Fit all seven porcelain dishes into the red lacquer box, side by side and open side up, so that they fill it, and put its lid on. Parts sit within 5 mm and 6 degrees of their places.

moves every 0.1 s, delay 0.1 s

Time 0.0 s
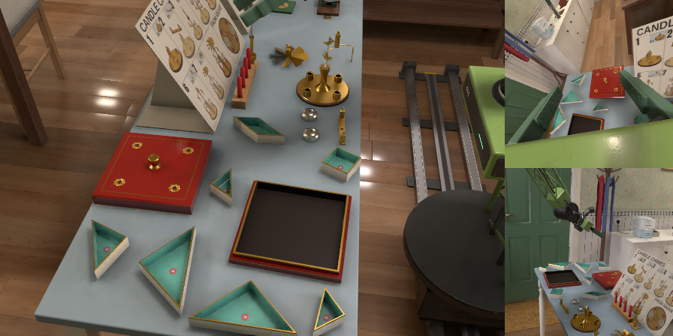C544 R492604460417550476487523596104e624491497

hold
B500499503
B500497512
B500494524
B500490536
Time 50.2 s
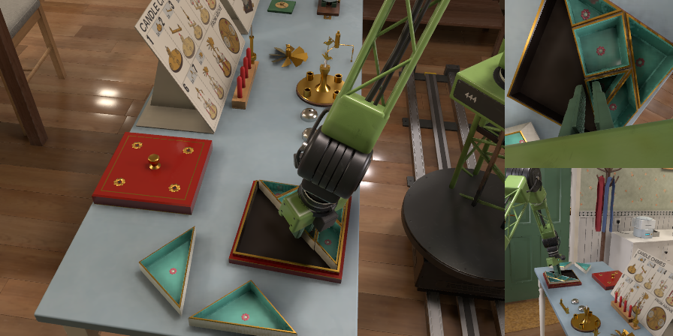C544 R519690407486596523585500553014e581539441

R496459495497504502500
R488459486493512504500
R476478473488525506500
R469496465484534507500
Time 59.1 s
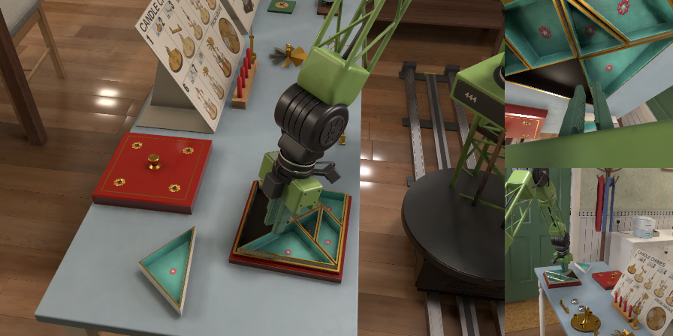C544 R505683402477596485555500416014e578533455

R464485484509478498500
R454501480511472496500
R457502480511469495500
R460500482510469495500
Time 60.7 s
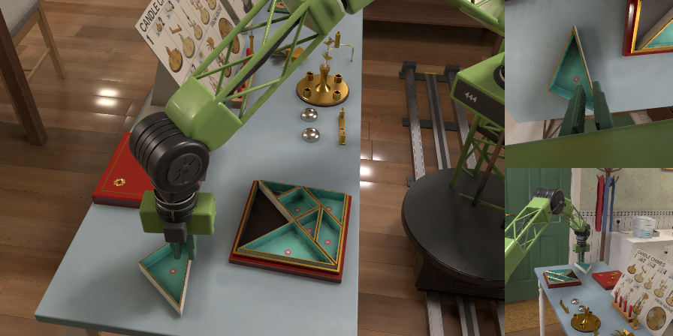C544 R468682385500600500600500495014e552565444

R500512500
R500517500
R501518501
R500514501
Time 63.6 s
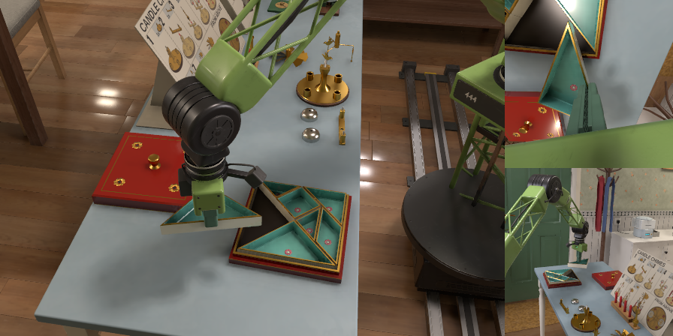C544 R480675398500600500505500400003e560550451

R510499511500538500500
R510499511500538500500
R511499512500539500500
R511500512500538500500
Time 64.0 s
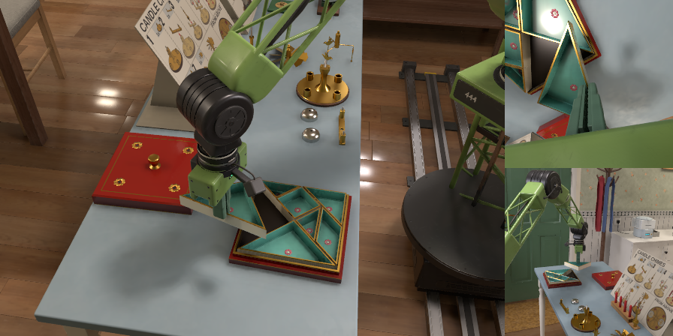C544 R484675403500600500448500415003e563546454

R511499512500538500500
R511500512500539500500
R512500513501538499500
R513502513501537499500
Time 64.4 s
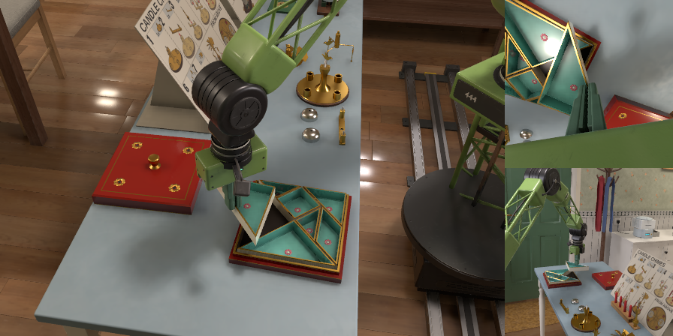C544 R489675408500600500409500459003e566541457

R513504513500536500500
R511507512500532500500
R507510509500525500500
R504510505500517500500
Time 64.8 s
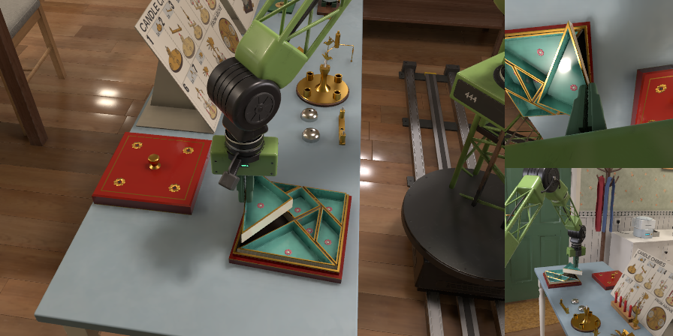C544 R494678414500600500400500510003e568538460

R502506503500509499500
R501502501
R500501500500501500500
hold
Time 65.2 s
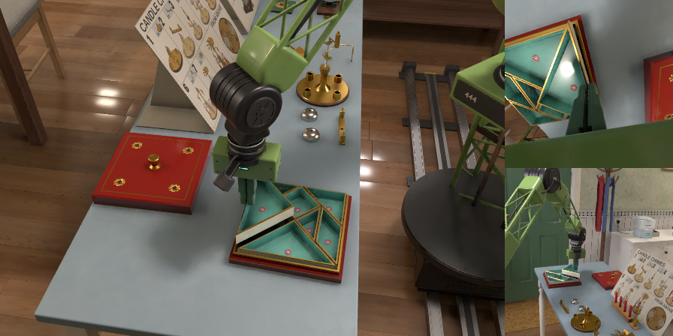C544 R495681415500600500402500522003e567539460

hold
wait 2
R500500500
R500503501
R500505501
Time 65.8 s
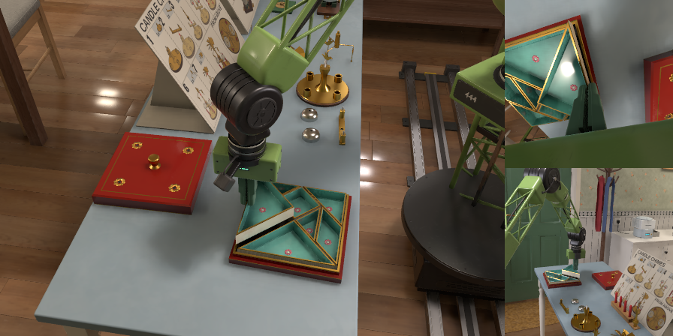C544 R495681415500600500402500522003e567539460

R500505500
R501504500
R501505500
R501505500
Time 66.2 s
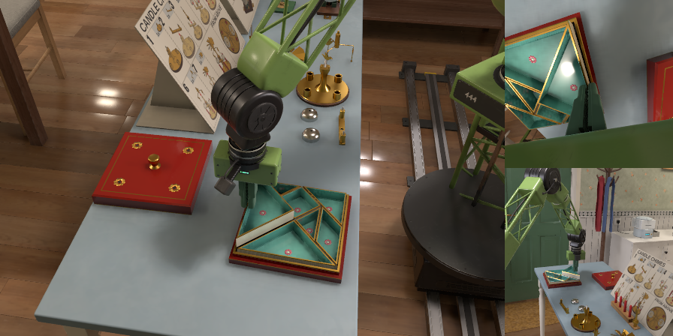C544 R495683415500600500402500522003e566540459

R501505499
R500504500
R500505500
R500505500
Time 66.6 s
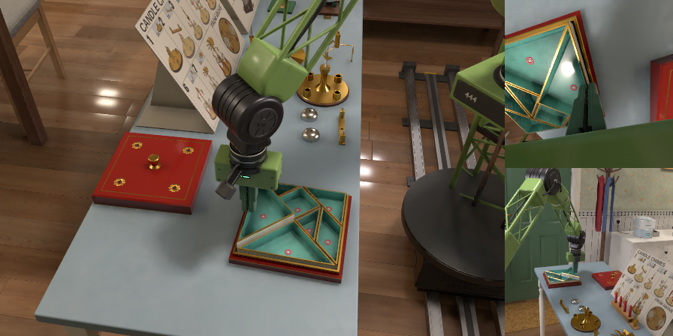C544 R495686415500600500402500522003e565541459

R500505500
R500505500
R500505500
R500504500
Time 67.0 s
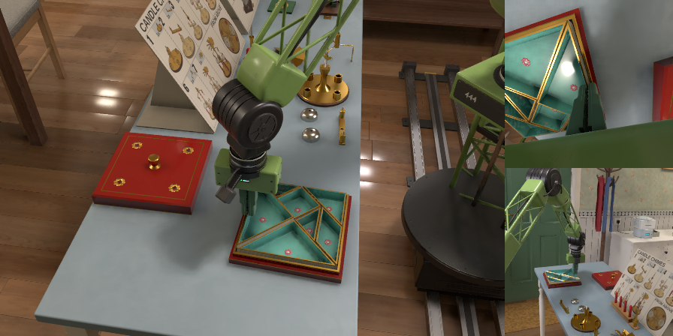C544 R495688415500600500402500522003e564542458

R500504500
R500504500
hold
R500499500
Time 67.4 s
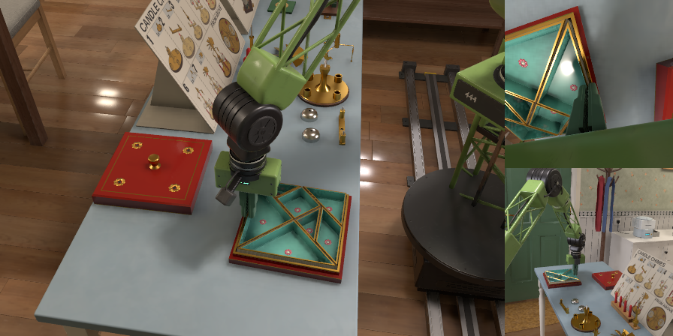C544 R495689415500600500402500522003e563543458

hold
hold
R500500500
hold
hold
R500500500500500500536
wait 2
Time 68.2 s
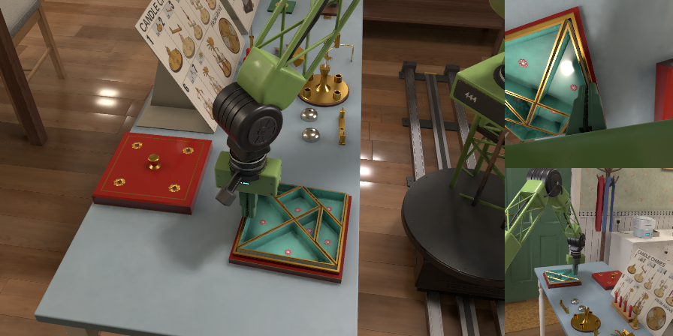C544 R495689415500600500402500522007e563543458

hold
hold
hold
R500495500
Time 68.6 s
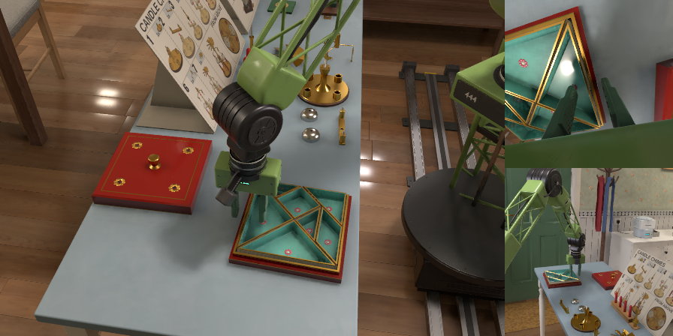C544 R495689415500600500402500522042e563543458

R500486500
R492476505498502501500
R477468515495505503500
R463470524493508504500
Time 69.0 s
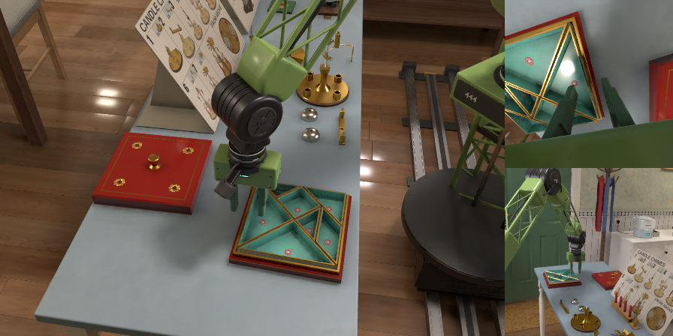C544 R494684415499600499403500523042e565540460

R455483529492509503500
R450495532493509502500
R448499534493510502500
R449500533492509502500
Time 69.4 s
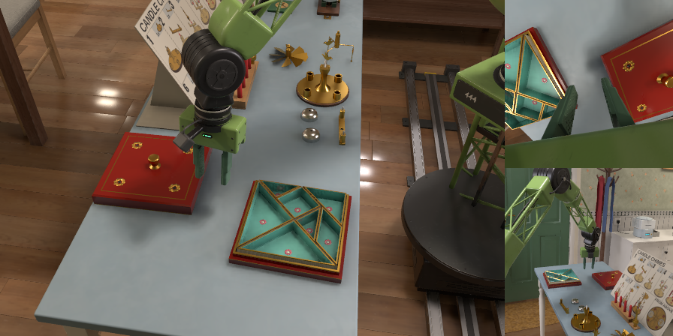C544 R475675428494599488407499536042e560539473

R449501533492509503500
R454500531494508503500
R461500526495506503500
R471502518497504503500
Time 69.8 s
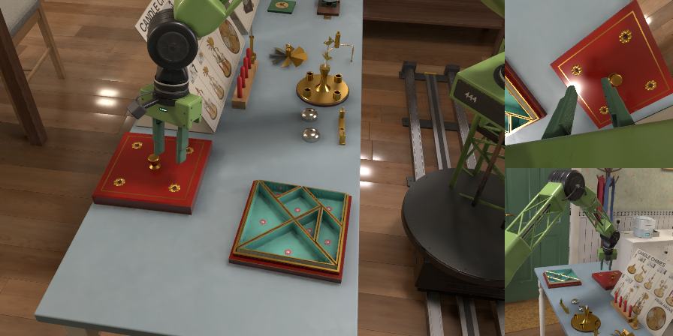C544 R453675442489597479412500548042e549545485

R484503510
R494504503500501500500
R499502501
hold
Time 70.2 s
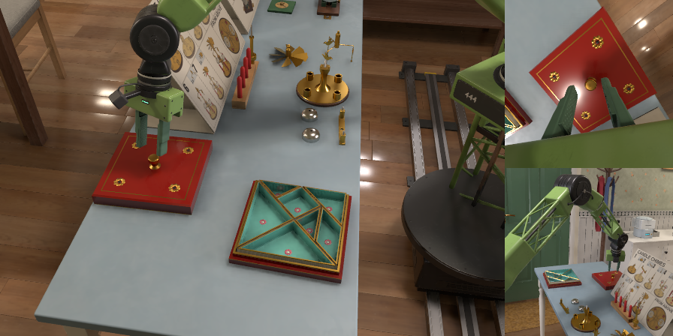C544 R445676448486596477414500552042e544549489

hold
hold
hold
R500506500
R500513500
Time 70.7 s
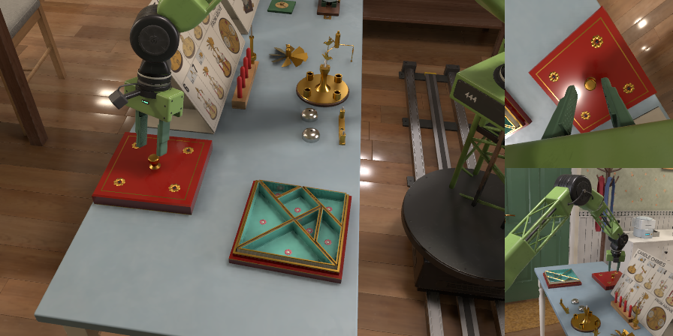C544 R445676448486596477415500552042e544549489

R499519500
R500520500
R500516500
R500509500
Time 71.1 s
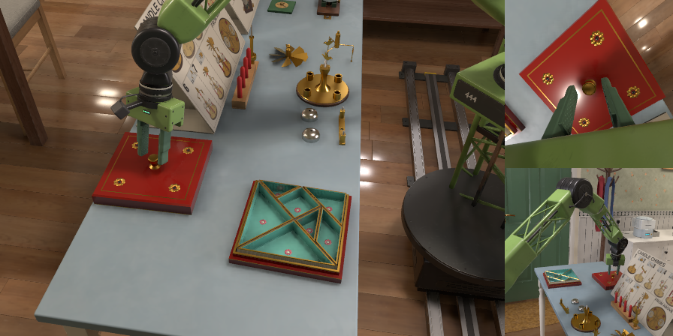C544 R445684448486596477414500552042e541552488

hold
hold
hold
R500500500500500500460
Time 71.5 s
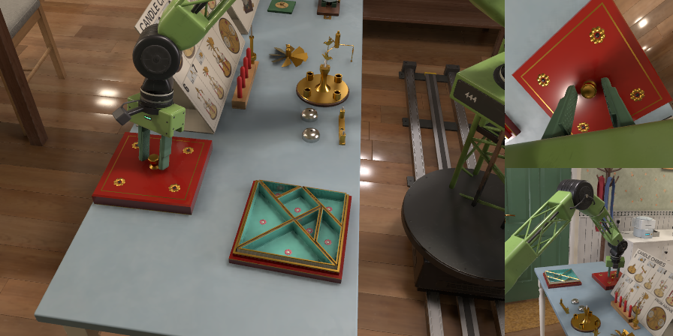C544 R445686448486596477415500552042e541554488

R500500500500500500460
R500500500500500500460
hold
hold
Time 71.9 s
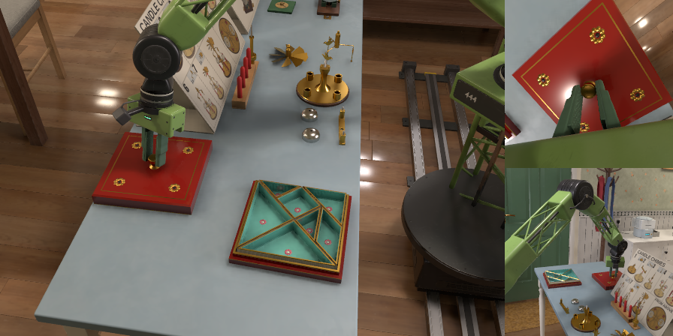C544 R445686448486596477415500552024e541554488

hold
R500499500
R500496500
R501490500
R502476499
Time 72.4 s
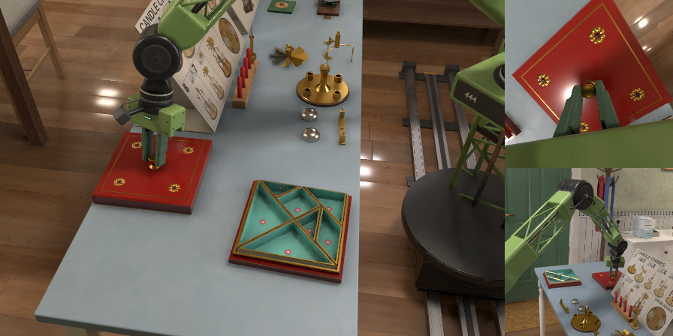C544 R445686448486596477415500552023e541553488

R506466496
R520468489
R534478482500501500500
R541488478
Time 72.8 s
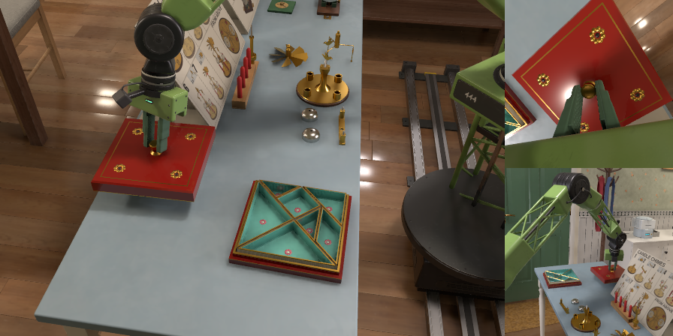C544 R449674446486596477415500552023e548545488

R543496477500501500500
R543500476500501500500
R544499476500501500500
R544499476500501499500
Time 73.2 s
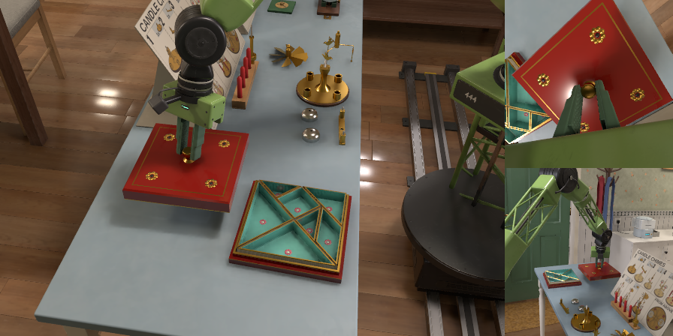C544 R467671435485596477416499554023e559536482

R544499476500502499500
R543499476
R544499477500501500500
R544499477
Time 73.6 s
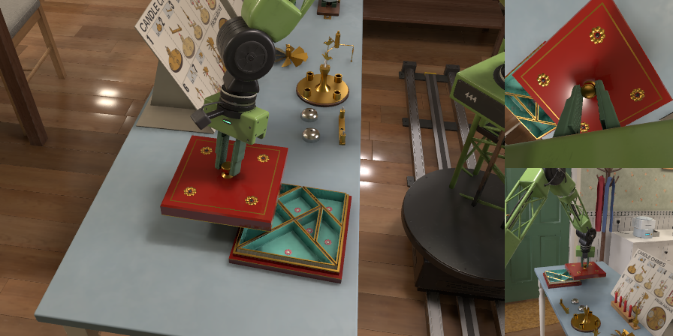C544 R487671424484596477417500556023e570529475

R543499476500501499500
R541500477
R539501479500501500500
R530505484
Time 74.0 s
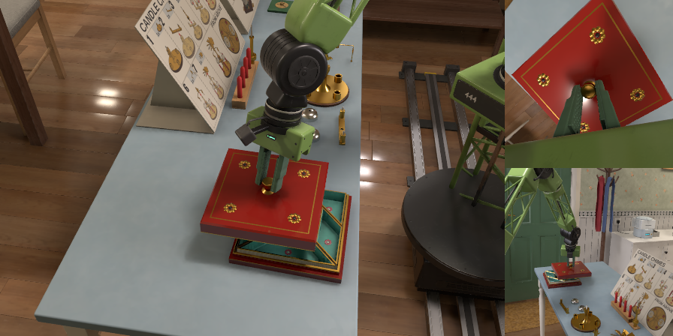C544 R506671414484596478418500557023e581524469

R520510489
R510509495
R504505498
hold
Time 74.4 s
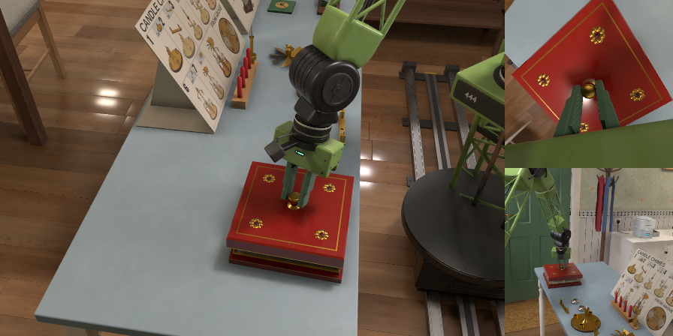C544 R516675409484596478418500558023e585523464

hold
R500499500
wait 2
R500501500
R500503500
